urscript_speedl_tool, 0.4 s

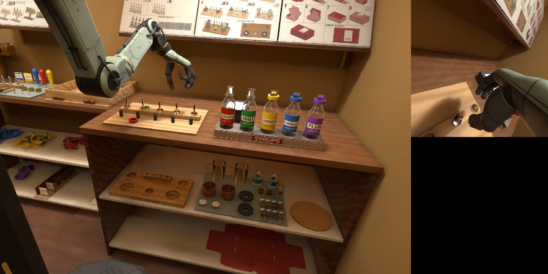R -105 273 1059, 3 100 1, 91 -3 40, 52, tips 20 21 149, 31 92 150, 8 91 150, -13 48 80. Base. Camera 439, 2 45 89, 100 -4 0

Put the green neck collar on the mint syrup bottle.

speedl(in_tool([0.174, -0.148, 0.073, -0.01, 0.00, 0.05]), a=5)
rq_move(141)
set_thumb([0.000, 0.000, 0.000])
set_index([0.000, 0.000, 0.000])
set_middle([0.000, 0.000, 0.000])
set_ring([0.000, 0.000, 0.000])
set_base([0.000, 0.000, 0.000])
